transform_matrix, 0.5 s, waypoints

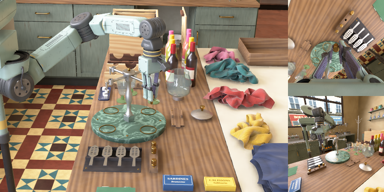R 730 -14 230, 1 -1 -100, -77 -64 0, 17. Base. Camera 708 -1403 858, 0 91 -42, 100 1 2
matrix: 0.644 -0.765 0.008 0.730 -0.765 -0.644 -0.013 -0.014 0.015 0.002 -1.000 0.230; gripper: 0.017
base: 0.000 0.000 0.000

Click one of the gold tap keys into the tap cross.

matrix: 0.945 -0.326 -0.009 0.711 -0.326 -0.945 0.000 0.091 -0.008 0.003 -1.000 0.288; gripper: 0.000
